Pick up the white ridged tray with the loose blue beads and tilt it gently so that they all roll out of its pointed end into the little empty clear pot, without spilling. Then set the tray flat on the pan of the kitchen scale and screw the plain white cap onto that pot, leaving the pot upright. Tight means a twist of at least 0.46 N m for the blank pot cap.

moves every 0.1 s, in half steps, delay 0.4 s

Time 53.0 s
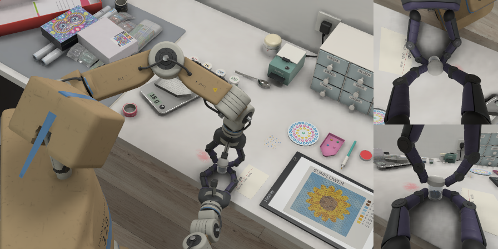C550 R532873516524512596597500476024t500478646i500519646e489849400 L533864518488599500404489525029t500522645i500477645e491775532

L497500500498520501500
Ri500487496 L497500500497520500500
L496500498497520500500
hold
L499500498500506500500
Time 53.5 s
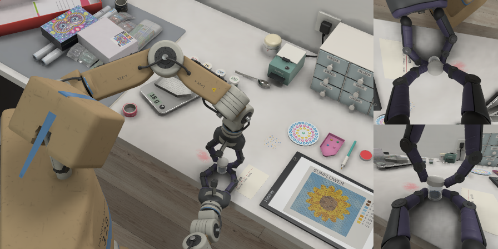C550 R532873516524512596597500476024t500478646i500519645e489850400 L533864518489599501410490542029t500522645i500477645e491774532

Rt500514495i500489497
hold
hold
hold
hold
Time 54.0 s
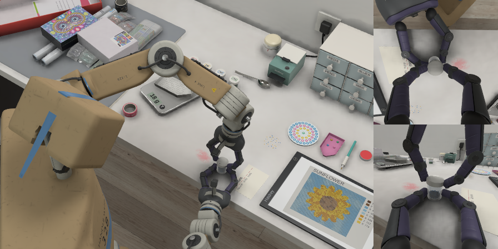C550 R533873516525512596597500475024t500477647i500518645e489850400 L533864518489599500416490553029t500523645i500477645e491773532

Rt500510496i500492498 Lt500482494i500526491
Rt500504499i500497500 Lt500475490i500534485
Rt500499500i500501500 Lt500475489i500535484
Rt500497500i500503500 Lt500475489
Rt500495500i500505500 Li500535483
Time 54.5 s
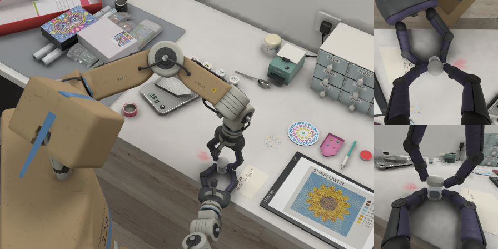C550 R533873516525512596597500475024t500477647i500518645e489850400 L533864518489599500416490553029t500523645i500477645e491773532

Rt500492499i500510501
Rt500495499i500510501
Ri500506501
hold
hold
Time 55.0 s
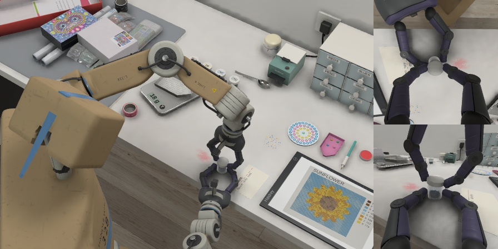C550 R533872516524512596597500476031t500474647i500521645e489849400 L533865518489599501416490554028t500522645i500477645e491773532

L496500498500500497500
L493502498501500492500
L493502498499500487500
L492500499500500484500
L493502498498500483500e484506543
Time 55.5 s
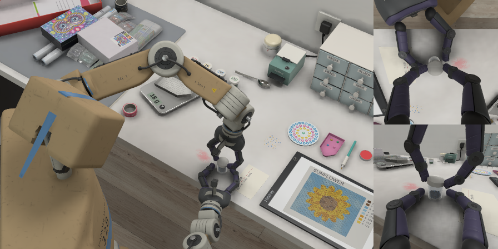C550 R532872516524512596597500476044t500469646i500530646e489849400 L533865518489599501416490554028t500522645i500477645e491773532

L495504497
L496506498
L496506498
L496508498
L496508498500500497500
